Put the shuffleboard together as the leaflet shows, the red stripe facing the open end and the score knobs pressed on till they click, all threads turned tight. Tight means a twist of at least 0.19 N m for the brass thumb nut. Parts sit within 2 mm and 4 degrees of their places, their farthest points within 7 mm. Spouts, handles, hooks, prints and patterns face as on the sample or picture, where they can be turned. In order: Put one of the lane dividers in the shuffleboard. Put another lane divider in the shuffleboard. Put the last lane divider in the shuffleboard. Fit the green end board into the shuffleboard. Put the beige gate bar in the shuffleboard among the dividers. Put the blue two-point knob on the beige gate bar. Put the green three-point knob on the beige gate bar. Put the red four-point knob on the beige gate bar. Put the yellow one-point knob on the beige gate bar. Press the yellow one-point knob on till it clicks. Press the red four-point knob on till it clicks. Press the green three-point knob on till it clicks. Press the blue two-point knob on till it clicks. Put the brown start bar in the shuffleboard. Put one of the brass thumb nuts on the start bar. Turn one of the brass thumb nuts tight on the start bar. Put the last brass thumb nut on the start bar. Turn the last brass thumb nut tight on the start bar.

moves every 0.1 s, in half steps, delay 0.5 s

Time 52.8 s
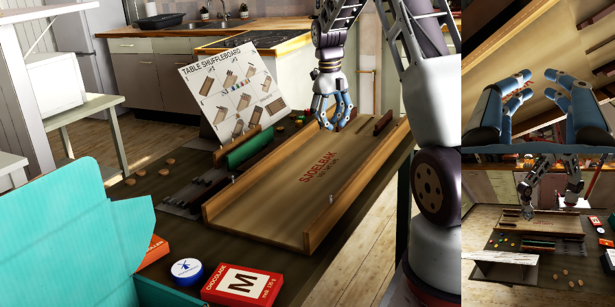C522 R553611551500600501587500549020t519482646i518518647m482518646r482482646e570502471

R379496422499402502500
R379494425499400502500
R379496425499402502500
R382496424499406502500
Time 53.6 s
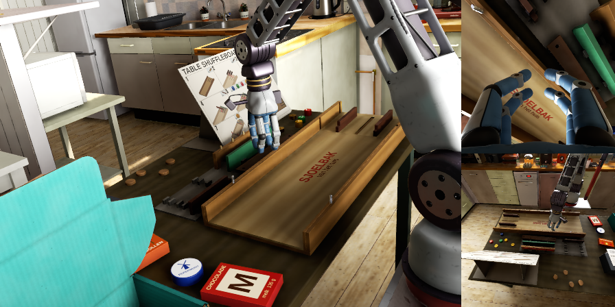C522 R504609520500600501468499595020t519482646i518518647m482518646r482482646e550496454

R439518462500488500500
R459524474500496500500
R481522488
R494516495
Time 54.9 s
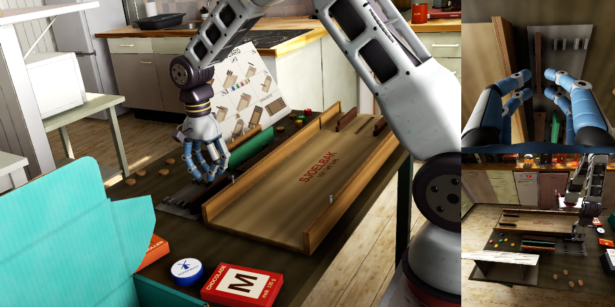C522 R470614498500600500418500557020t519482646i518518647m482518646r482482646e532500447

R500528500
R500512500
hold
hold
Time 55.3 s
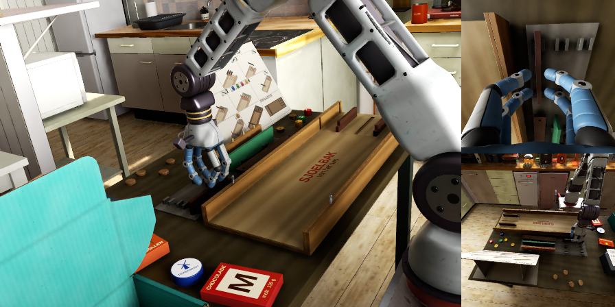C522 R470620498500600500418500557020t519482646i518518647m482518646r482482646e530502448

Ri500498500m500499500r500501500
Rt500504501i500494500m500495500r500504500
hold
Rt500504500i500494500m500495500r500504500
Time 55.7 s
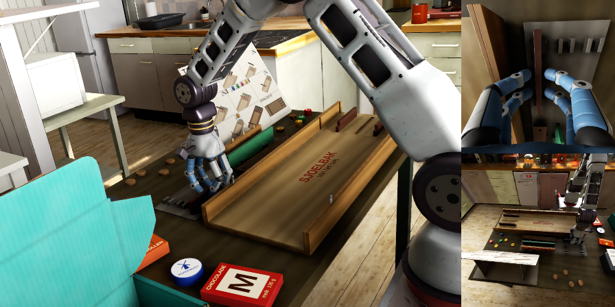C522 R470625498499600500418500557020t519482646i518518647m482518646r482482646e528504451

Rt500506500i500494500m500495500r500505500
Ri500494500m500495500
Rt500501500i500499499m500495500r500505500
Rt500504498i500493497m500495498r500504498
Rt500509495i500485493m500488494r500512494
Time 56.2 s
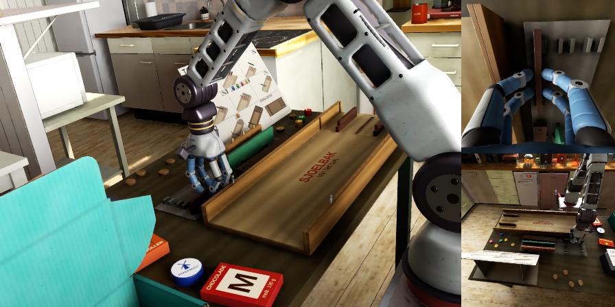C522 R470625498499600500418500557012t519486647i518513647m482514646r482486646e528504451

Rt500514494i500479490m500482491r500518491
R500498500t500514493i500478489m500481490r500519490
R500488500m500482491r500519491
R502474501
R505450504r500518492
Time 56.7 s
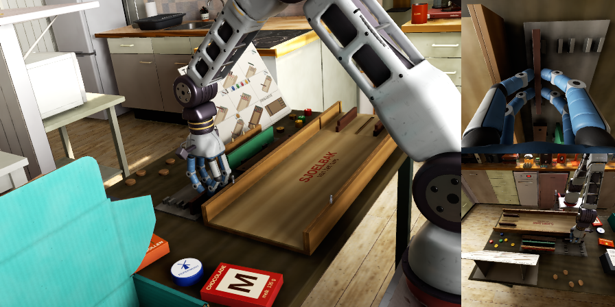C522 R470625498499600500418500557007t519488647i518511647m482511647r482488647e528504450

R513432510500504500500
R532428524500514500500
R550440540500528500500
R572460557500546500500
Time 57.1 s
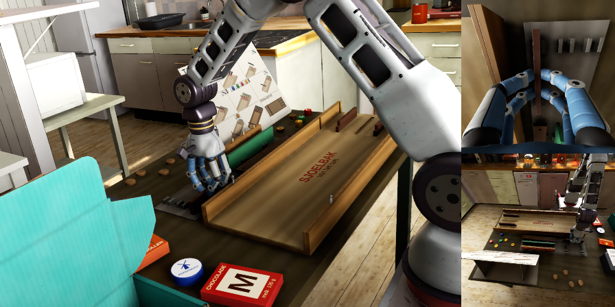C522 R470624498499600500418500557005t519490646i518510647m482510646r482490646e529504450

R587478567501564498500
R601494578500580497500
R605498583498590499500
R610500587500594500500
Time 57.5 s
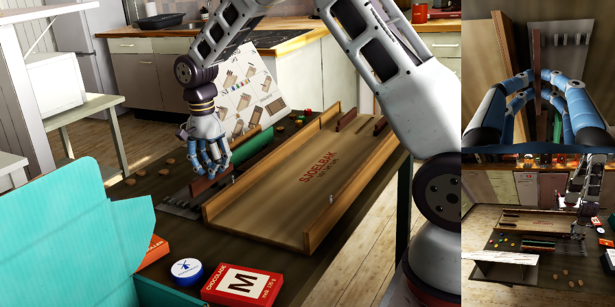C522 R473612500499600500420499560004t519490646i518510647m482510646r482489646e534499448

R611500585501594498500
R611500585501594498500
R608500586501594498500
R609500584501594498500
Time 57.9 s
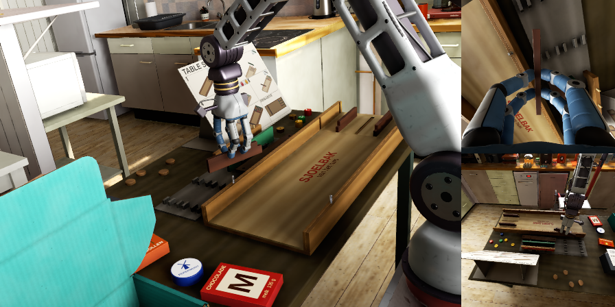C522 R490607513500600500451500587004t519490646i518510647m482510646r482489646e543497451

R609500584501594498500
R611500585501594498500
R610502587501594498500
R608500586501594498500
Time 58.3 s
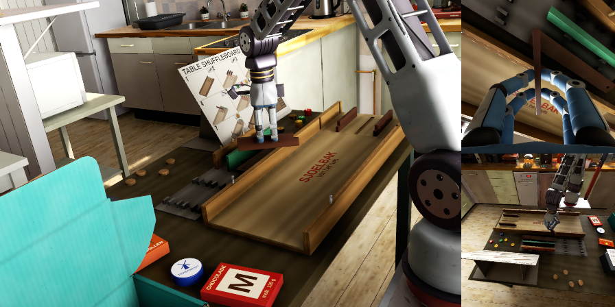C522 R512607531499600500514500599004t519490646i518510647m482510646r482489646e552498459

R608500586501594498500
R609500584501594498500
R609500584501594498500
R608500583501592498500
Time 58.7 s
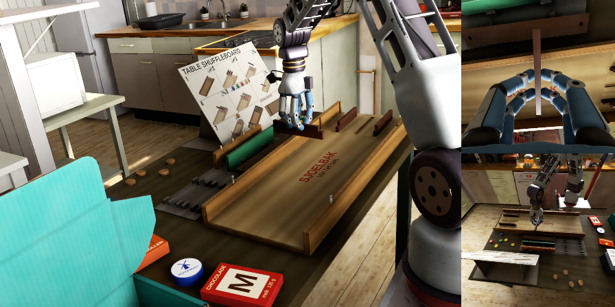C522 R534607548499600500572500570004t519490646i518510647m482510646r482489646e560501468

R606502582500584500500
R600508577500568500500
R590516570501550498500
R572534557501528498500
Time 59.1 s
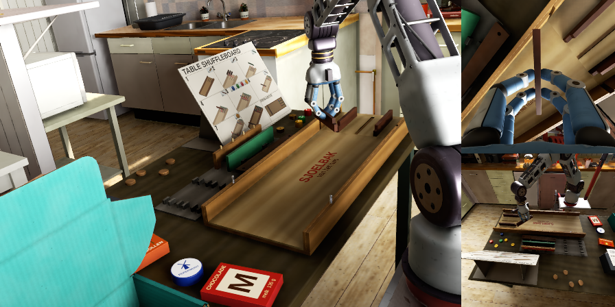C522 R556607565500600500599500511004t519490646i518510647m482510646r482489646e569509479

R553548542501512498500
R529554524500504500500
R512546511
R503530502
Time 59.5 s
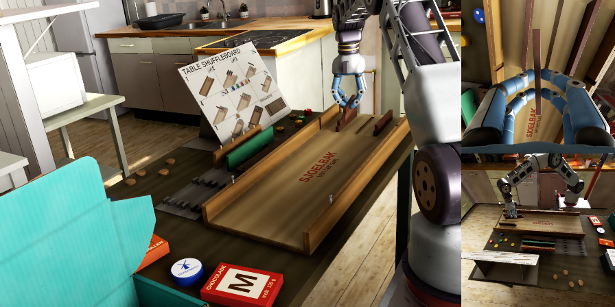C522 R577607582499600500589500455004t519490646i518510647m482510646r482489646e579521491

R500518500
hold
hold
hold
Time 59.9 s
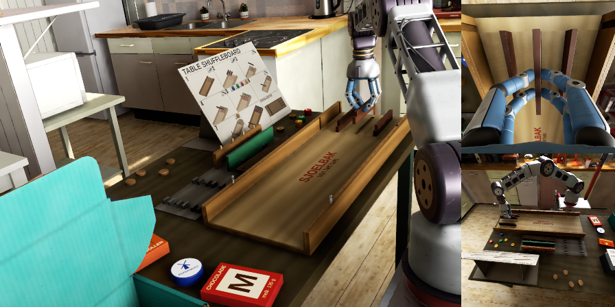C522 R589616591500600500582500443004t519490646i518510647m482510646r482489646e585533499

hold
hold
hold
R501504498503498500500
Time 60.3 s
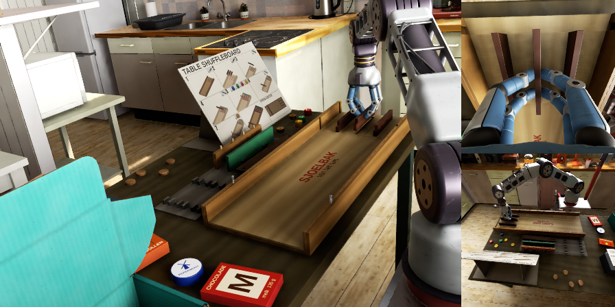C522 R589620591500600500582500443004t519490646i518510647m482510646r482489646e585535500

R500506497
R500506497
R500508500
R502508501
R502510501
R501508498
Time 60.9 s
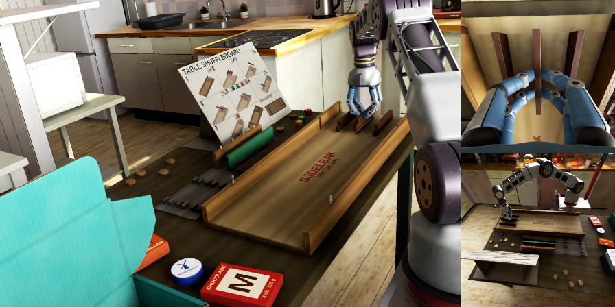C522 R589621591500600501583500444004t519490646i518510647m482510646r482489646e585534499

R500508497
R500508497
R499510502
R499510502
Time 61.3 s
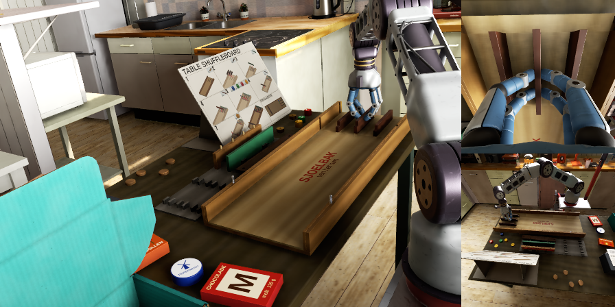C522 R589622591500600501583501444004t519490646i518510647m482510646r482489646e585534499

R499514502
R500514500
hold
hold
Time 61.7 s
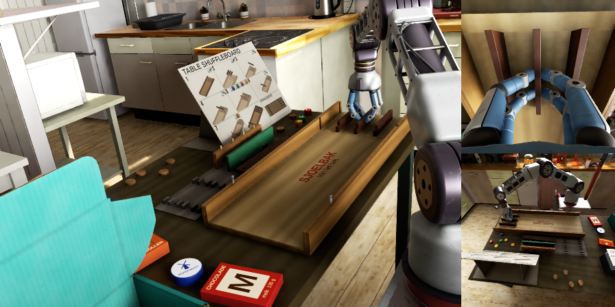C522 R589624591500600501583501444004t519490646i518510647m482510646r482489646e585534499

R500510500t500506497i500489495m500491496r500509496
R500508500t500501500i500499500m500499500r500501500
R500504500t500499500i500501500m500501500r500499500
R500502500
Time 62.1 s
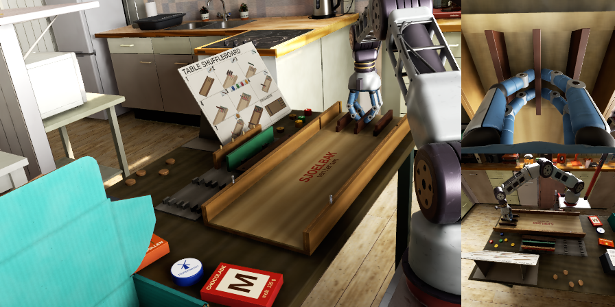C522 R589624591500600501583501444005t519489646i518510647m482510646r482489646e585534499

Rt500499500r500499500
R500500500t500499500i500501500m500501500r500499500
Rt500496500i500504500m500504500r500496500
R499496502r500496500
R500488500i500504500r500498500
R498476499m500502500r500499500
R491462498
R478454496t500499500
R450454487
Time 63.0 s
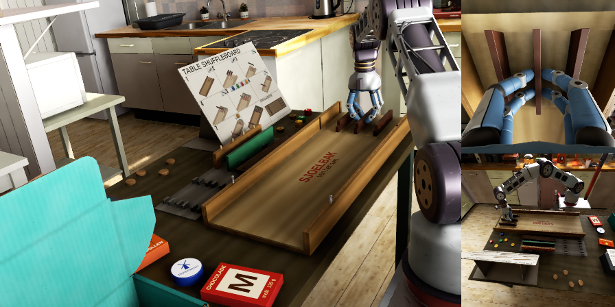C522 R589624591500600501583501444013t519485646i518514647m482514646r482486646e585534499

R423464480r500499501
R395474474
R380482470
R370486467
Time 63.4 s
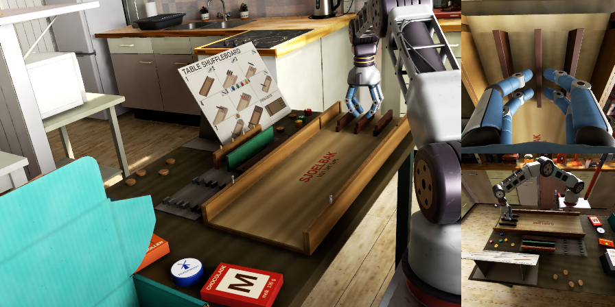C522 R588618591500600501583501444017t519484646i518517647m482516646r482484646e585533499

R370490467
R370488467
R370488467497500500500
R370488467
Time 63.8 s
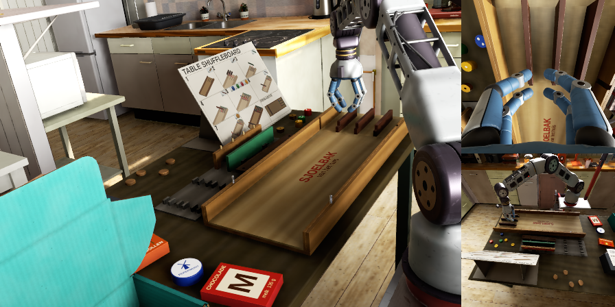C522 R571611586500600501583501444018t519483646i518517647m482517646r482483647e578526495

R371490469
R377490468500502500500
R384492471
R399498475
